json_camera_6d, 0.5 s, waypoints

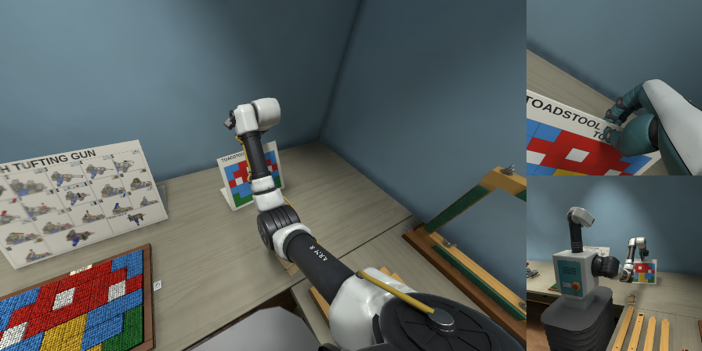R -55 -99 688, -5 72 69, -37 -66 66, 0, tips 15 39 124, 24 52 125, 8 54 126, -10 43 56, -22 42 51. Base. Head -26 38. Camera 600, 5 -72 -69
{"arm": {"position": [-0.055, -0.099, 0.688], "rotation": [-0.927, 0.226, -0.300, -0.372, -0.657, 0.656], "gripper": 0.000, "thumb": [0.015, 0.039, 0.124], "index": [0.024, 0.052, 0.125], "middle": [0.008, 0.054, 0.126], "ring": [-0.010, 0.043, 0.056], "little": [-0.022, 0.042, 0.051]}, "base": [0.000, 0.000, 0.000], "head": [-0.449, 0.659]}

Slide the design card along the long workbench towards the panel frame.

{"arm": {"position": [-0.077, -0.089, 0.677], "rotation": [-0.927, 0.225, -0.300, -0.372, -0.656, 0.657], "gripper": 0.000, "thumb": [0.015, 0.038, 0.124], "index": [0.024, 0.053, 0.125], "middle": [0.008, 0.056, 0.126], "ring": [-0.011, 0.042, 0.056], "little": [-0.021, 0.041, 0.052]}, "base": [0.000, 0.000, 0.000], "head": [-0.449, 0.658]}
